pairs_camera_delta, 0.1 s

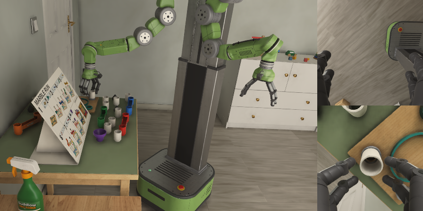R -404 -77 1640, -10 91 40, -55 29 -79, 47, tips 19 -31 147, 18 32 147, -18 30 147, -18 -30 146. L 472 -37 1322, -9 91 41, -79 -31 52, 126, tips 18 74 147, 18 -74 147, -18 -74 147, -18 74 147. Base. Camera 688, 9 -91 -41

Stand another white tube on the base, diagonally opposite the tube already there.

R: position x=+7 y=-29 z=-22 rotation rx=+0.0 ry=+0.0 rz=-0.1 grip=-1 thumb thumb_x=+0 thumb_y=+0 thumb_z=+0 index index_x=+0 index_y=+0 index_z=+0 middle middle_x=+0 middle_y=+0 middle_z=+0 ring ring_x=+0 ring_y=-1 ring_z=+0 | L: position x=+0 y=+0 z=+0 rotation rx=+0.0 ry=+0.0 rz=+0.0 | base forward=+0 left=+0 turn_left=+0.0
